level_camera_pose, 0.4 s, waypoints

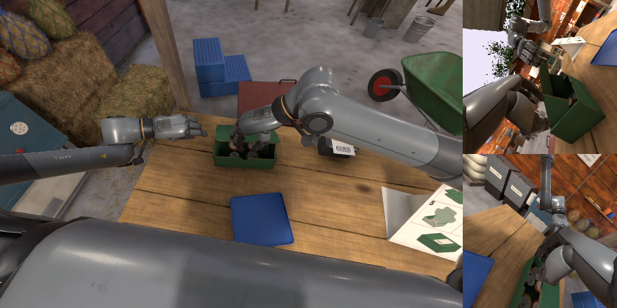R 47 416 275, -5 100 0, -99 -5 14, 20, tips 17 29 123, 25 65 125, 6 66 124, -14 66 121. L -113 473 362, 52 74 42, -84 54 7, 22, tips 16 -20 123, 26 -73 125, 6 -43 75, -13 -40 67. Base. Head 9 59. Camera 635, 0 86 52, 100 0 0
R512604319495600500401495514020t500500500i500500500m500500500r500500500 L472618340552574542416554507022t500500500i500500500m500500500r500500500 B500500500 E500500

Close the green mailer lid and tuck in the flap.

R511614312495600500401495514022m500501500r500499500 L470617346553578534416552513032t500508500i500492500
